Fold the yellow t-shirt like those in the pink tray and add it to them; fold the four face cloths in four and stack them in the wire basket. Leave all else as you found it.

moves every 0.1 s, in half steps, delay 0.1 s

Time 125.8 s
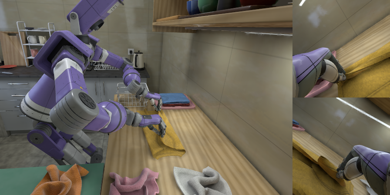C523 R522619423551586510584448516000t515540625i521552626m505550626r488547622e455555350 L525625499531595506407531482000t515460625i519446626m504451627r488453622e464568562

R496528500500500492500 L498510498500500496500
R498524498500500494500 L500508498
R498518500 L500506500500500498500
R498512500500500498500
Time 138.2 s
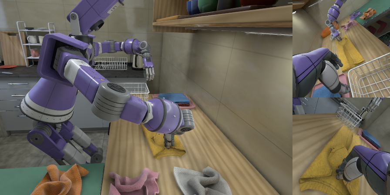C523 R530628414500600502481498598000t513538625i522545624m505549626r488547622e476552364 L504582536500600500471500596057t515489625i521418625m504417625r488417622e433538590

Ri498494497
R500504496t503519493i498498499m500496498r499503501
Rt502502498i499511503m499509500r499512501
R500502494502500500500t502483500i500526504m499521500r499523502
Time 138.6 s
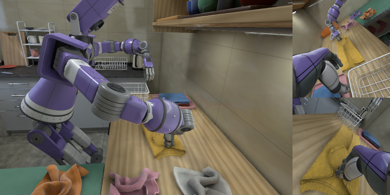C523 R530628413500600502481498598000t513540625i522543623m504550626r487549622e476552364 L504582536500600500471500596057t515489625i521418625m504417625r488417622e433538590

R500498494t502475500i501530503m500526501r500529501
R500496494502500502500t502477500i500529499m500522499r501519499
R500494492504500502500t500489499i498523496m501516498
R502494490t500497500i497516496m500506499
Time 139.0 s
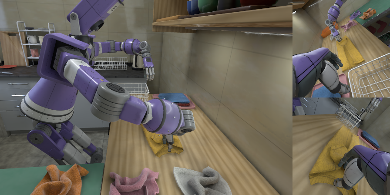C523 R530627412499600504481496598047t515516624i521578625m504579624r487577622e476552363 L504582536500600500471500596057t515489625i521418625m504417625r488417622e433538590

R502496490504500500500i499504500m500500501
R502498490504500500500i501495502m500497501
R502498490504500502500m500497501
R502498490504500502500
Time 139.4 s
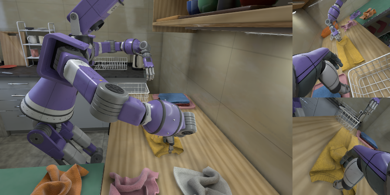C523 R531627410499600507481493598048t515516625i521580625m504579625r487578622e475553363 L504582536500600500471500596057t515489625i521418625m504417625r488417622e433538590

R502500490i500498500
R502500488502500500500
R502500490504500500500
R502500492
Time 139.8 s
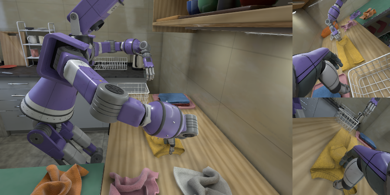C523 R531627407499600510481490598047t515516625i521578625m504578626r487578622e475553363 L504582536500600500471500596057t515489625i521418625m504417625r488417622e433538590

R502500494502500502500
R500504496
R500510498502500500500
R500512500
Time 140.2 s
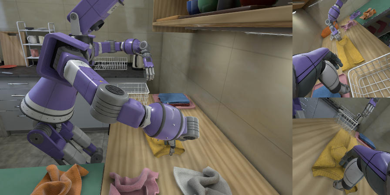C523 R531627407498599511481489598047t515516625i521578625m504578626r487578622e475554363 L504582536500600500471500596057t515489625i521418625m504417625r488417622e433538590

R500512500
R500510500
hold
hold
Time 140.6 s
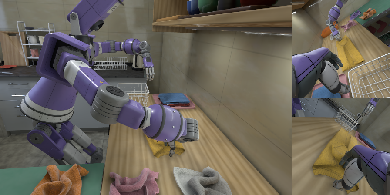C523 R531628407498599511481489598046t515516625i521578625m504578626r487578622e476555364 L504582536500600500471500596057t515489625i521418625m504417625r488417622e433538590

R498508504t499502500i500498501m500497500r500497500
R498508506504500502500t499505500i500495501m500494500r500495500
R498508506i500495500r500494500
R496508508506498502500i500493500m500494500r500494500
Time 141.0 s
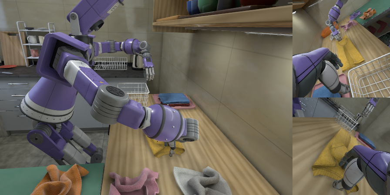C523 R531628407498599512482488598042t515516625i521574626m504573626r488573622e476555364 L504582536500600500471500596057t515489625i521418625m504417625r488417622e433538590

R496508510i500493500m500494500r500494500
R496508508506500502500t500506500i500494500m500494500r500494500
R496508508506500502500i500493500m500494500r500494500
R496510508506500502500t500507500i500494500m500494500r500494500
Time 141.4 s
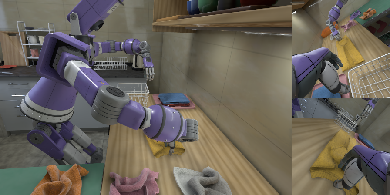C523 R531628408497599514481485597034t515518625i521567626m504566626r488566622e476555364 L504582536500600500471500596057t515489625i521418625m504417625r488417622e433538590

R498510510506500500500t500507500i500494500m500494500r500494500
R496510510506500502500t500508500i500493500m500494500r500494500
R496510508508500502500t500508499i500493499m500494499r500494500
R496510508t500509499i500493499m500494499r500494499
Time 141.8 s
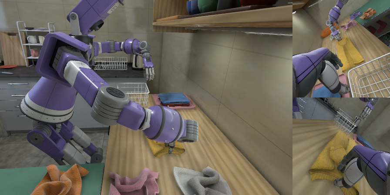C523 R531628410497598517482483597022t514522625i521558626m504559626r488559622e476556364 L504582536500600500471500596057t515489625i521418625m504417625r488417622e433538590

R496510508506498502500t500508500i500494500m500495500r500494499
R496508510506498502500m500496500r500494500
R496508508506500502500t501506500i500494499m500495500
R498508508t501507500i500494499m500495500r500495500
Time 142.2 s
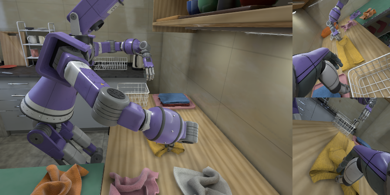C523 R530628411496598520481479596007t514530625i521552626m504552625r487551622e476557365 L504582536500600500471500596057t515489625i521418625m504417625r488417622e433538590

R498508506504500502500t501507500m500495500
Rt500507500
Rt500508500
Rt500505499
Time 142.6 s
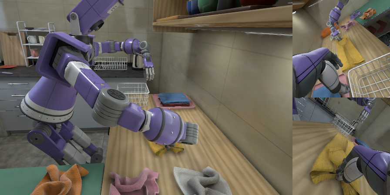C523 R530628412496597522482477596000t515535626i521548625m504548626r487547622e476558365 L504582536500600500471500596057t515489625i521418625m504417625r488417622e433538590

Rt501513496i499494498m500496498
Rt502521492i498490496m501494497
Rt503525490i498488494m501493496
hold
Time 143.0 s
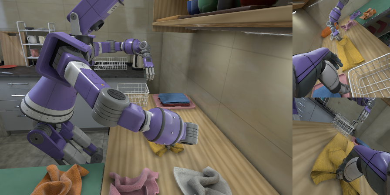C523 R530629412496597522482477596000t514537625i520547625m504548626r487547622e476558365 L504582536500600500471500596057t515489625i521418625m504417625r488417622e433538590

R498506502500500500500
Ri498489495
R498504498
R500498492502500500500
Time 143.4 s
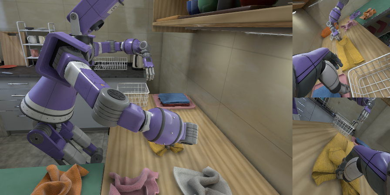C523 R530629412496597522482477596000t515540624i523544624m504548625r487547622e476558365 L504582536500600500471500596057t515489625i521418625m504417625r488417622e433538590

R502490484506500502500t502520492i496493497
R504478476508500502500
R504472470508500502500i495491496e502488498
R506470462508500502500e502488498
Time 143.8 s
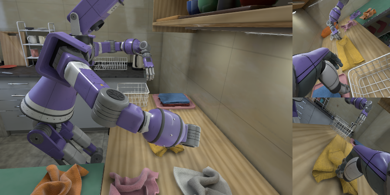C523 R531626409495596527482473595000t514541624i522546624m504548626r487547622e475558364 L504582536500600500471500596057t515489625i521418625m504417625r488417622e433538590

R506474458508500502500i499489495e504492500
R508476458506500502500
R508472462504500500500
R504466472500500500500
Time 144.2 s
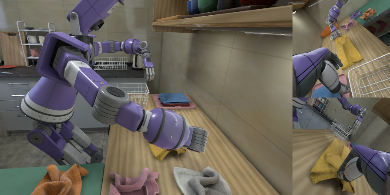C523 R532619400494595532482468593000t512540624i518546624m504549626r487547622e476555364 L504582536500600500471500596057t515489625i521418625m504417625r488417622e433538590

R502460484496500500500
R500456500492500498500
R498460510490500498500
R498468512490500498500
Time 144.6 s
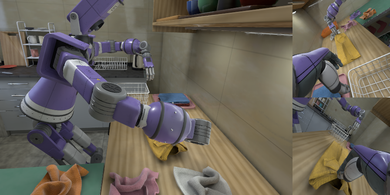C523 R532611398495596528482471594000t512540624i518546624m504549626r487547622e474552362 L504582536500600500471500596057t515489625i521418625m504417625r488417622e433538590

R498480510
R498492506498500500500
R500498502
hold
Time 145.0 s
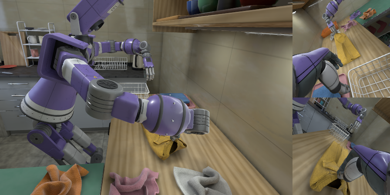C523 R532607399496597524482475595000t512540624i518546624m504549626r487547622e473549359 L504582536500600500471500596057t515489625i521418625m504417625r488417622e433538590

hold
hold
hold
R498492506498500500500
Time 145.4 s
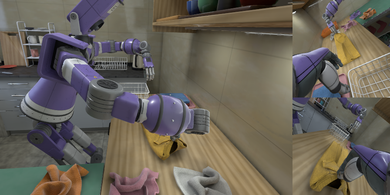C523 R532607399496597524482475595000t512540624i518546624m504549626r487547622e473549360 L504582536500600500471500596057t515489625i521418625m504417625r488417622e433538590

R496482514496500500500
R496472522494500498500
R494468530490500498500
R492460540488500498500
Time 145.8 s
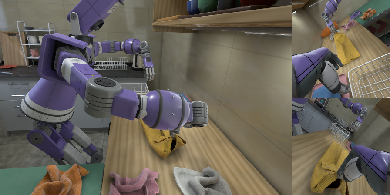C523 R531603402496598521482479596000t512540624i518546624m504549626r487547622e472547358 L504582536500600500471500596057t515489625i521418625m504417625r488417622e433538590

R490456548488500498500e496472494
R490458554486500498500
R488462560484500496500
R488466564484500496500 L500500500
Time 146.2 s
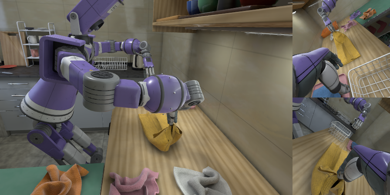C523 R529595413498599511481489598000t512540624i518546624m504549626r487547622e471542357 L504582536500600500471500596057t515489625i521418625m504417625r488417622e433538590

R486468564484500496500
R486472566482500496500
R486480566482500498500
R486486568482500498500e534480530
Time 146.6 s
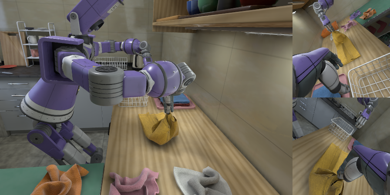C523 R527588426501600497481503598000t512540624i518547624m504549626r487547622e475539360 L504582536500600500471500596057t515489625i521418625m504417625r488417622e433538590

R486492570482500496500e536478534
R484498570480500496500
R484502568478500496500
R488506560482500496500
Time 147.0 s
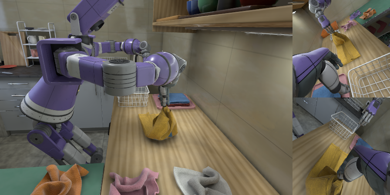C523 R523587442504598481482520596000t512540624i518547624m504549626r487547622e485534370 L504582536500600500471500596057t515489625i521418625m504417625r488417622e433538590

R490506552486500496500
R492508538488500498500
R494506526492500498500
R496504514
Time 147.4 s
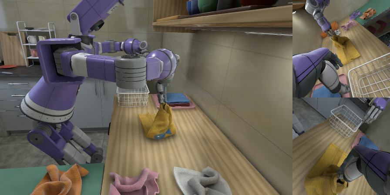C523 R522588450505596472482529594000t512540624i518547624m504549626r487547622e490533377 L504582536500600500471500596057t515489625i521418625m504417625r488417622e433538590

hold
R500500500
hold
hold
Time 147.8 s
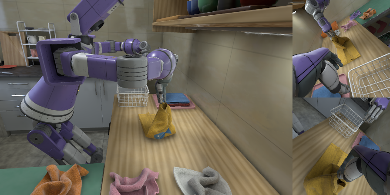C523 R522589451506596472482529594000t512540624i518547624m504549626r487547622e491533378 L504582536500600500471500596057t515489625i521418625m504417625r488417622e433538590

hold
R500500500498500500500
hold
hold
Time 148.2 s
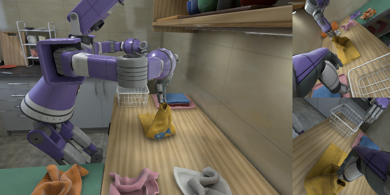C523 R522589451506595471482530594000t512540624i518547624m504549626r487547622e491533379 L504582536500600500471500596057t515489625i521418625m504417625r488417622e433538590

hold
hold
hold
R502498492504500500500
